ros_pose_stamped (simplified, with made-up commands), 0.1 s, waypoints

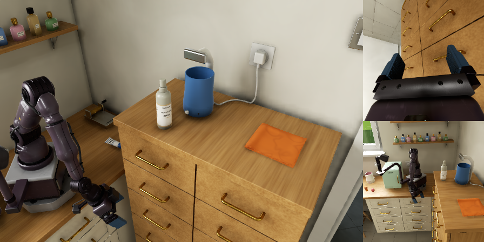R 306 -261 908, 51 4 -86, -8 100 0, 94. Camera 407 -891 1722, 15 80 -59, 98 -18 0
pose: {position: {x: 0.3061, y: -0.2609, z: 0.9079}, orientation: {x: -0.041, y: 0.963, z: 0.009, w: 0.265}}
gripper: {position: 0.0935}

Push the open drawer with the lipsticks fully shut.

finished: true
